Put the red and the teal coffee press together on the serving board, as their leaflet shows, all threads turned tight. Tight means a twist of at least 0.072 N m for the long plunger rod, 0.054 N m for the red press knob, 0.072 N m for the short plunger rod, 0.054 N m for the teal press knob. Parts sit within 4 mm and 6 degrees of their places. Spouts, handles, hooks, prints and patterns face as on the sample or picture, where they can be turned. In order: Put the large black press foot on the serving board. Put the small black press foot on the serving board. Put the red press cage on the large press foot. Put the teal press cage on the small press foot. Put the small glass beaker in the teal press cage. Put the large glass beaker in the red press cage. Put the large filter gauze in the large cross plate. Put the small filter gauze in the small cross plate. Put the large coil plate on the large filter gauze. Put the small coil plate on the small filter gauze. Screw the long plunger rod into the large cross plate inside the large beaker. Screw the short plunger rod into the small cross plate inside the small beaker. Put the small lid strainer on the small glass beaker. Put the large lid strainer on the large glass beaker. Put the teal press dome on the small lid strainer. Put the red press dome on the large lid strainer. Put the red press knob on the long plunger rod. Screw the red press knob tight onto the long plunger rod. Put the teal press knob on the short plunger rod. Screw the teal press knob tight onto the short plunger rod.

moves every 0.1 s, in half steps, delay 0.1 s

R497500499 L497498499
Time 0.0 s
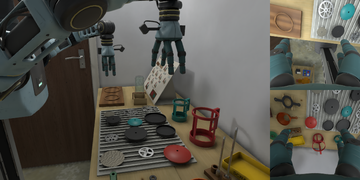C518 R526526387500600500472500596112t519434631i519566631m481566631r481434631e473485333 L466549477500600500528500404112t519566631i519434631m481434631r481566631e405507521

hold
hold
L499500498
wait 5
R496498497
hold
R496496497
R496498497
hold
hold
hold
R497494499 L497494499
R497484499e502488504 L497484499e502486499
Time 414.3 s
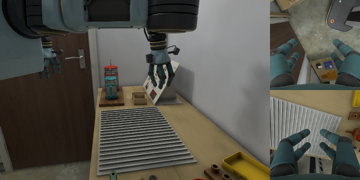C518 R527548412512599502542496409021t519481631i519519631m481519631r481481631e517489335 L388551476500600500481500402080t519548631i519452631m481452631r481548631e312493469

R542536423499494503500
R553544408499492503500
R559548403497492504500
R560552400497490504500
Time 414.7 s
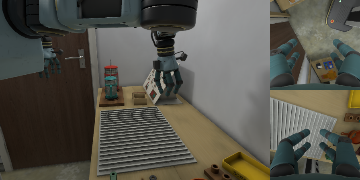C518 R533554402511599502544497410021t519481631i519519631m481519631r481481631e513488326 L388551476500600500481500402080t519548631i519452631m481452631r481548631e311493469

R560552400497488504500
R560550400497488504500
R559550398497488504500e478498468
R559550398497488504500
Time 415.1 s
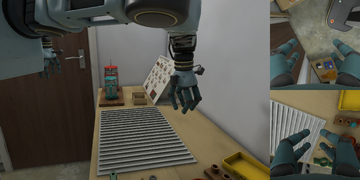C518 R544563385508600501550497414021t519481631i519519631m481519631r481481631e508486318 L388551476500600500481500402080t519548631i519452631m481452631r481548631e312494469

R560550400500488504500
R560550400500488504500
R560550400497488504500
R561550399497488504500
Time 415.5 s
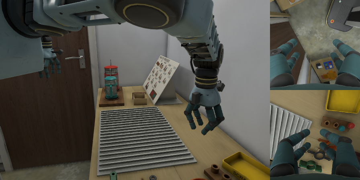C518 R555573367504600501557499418021t519481631i519519631m481519631r481481631e506486315 L388551476500600500481500402080t519548631i519452631m481452631r481548631e312493469

R560552400497488504500
R560550400499488503500
R556548402498490501500
R553546408498492501500
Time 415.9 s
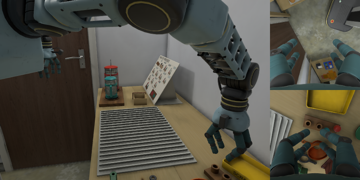C518 R566582350501600501562500422021t519481631i519519631m481519631r481481631e508487317 L388551476500600500481500402080t519548631i519452631m481452631r481548631e312493469

R546540421498494501500
R538530439500494500500
R525516462
hold
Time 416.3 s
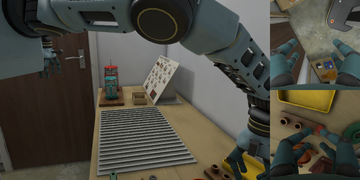C518 R574590335499600500566501424021t519481631i519519631m481519631r481481631e512491325 L388551476500600500481500402080t519548631i519452631m481452631r481548631e312493469

hold
hold
hold
hold
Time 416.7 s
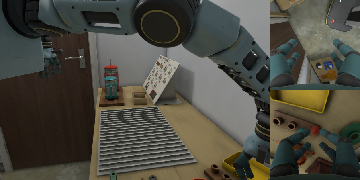C518 R576590333500600500566500425021t519481631i519519631m481519631r481481631e513492326 L388551476500600500481500402080t519548631i519452631m481452631r481548631e311493469

hold
hold
hold
R496498500
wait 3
R501506502t500503499i500496499m500497499r500503499
R504516503t500508497i500489496m500489496r500511496
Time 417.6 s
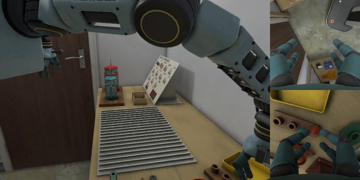C518 R576591333500600500566500425021t519481631i519519631m481519631r481481631e513492326 L388551476500600500481500402080t519548631i519452631m481452631r481548631e312493469

R504522503t500503499i500496499m500496499r500504499
R503524501t500506498i500490497m500490497r500510497
R500528500499500498500t500500501i500500501m500500501r500500501
R499532498t500504499i500493498m500493498r500507498
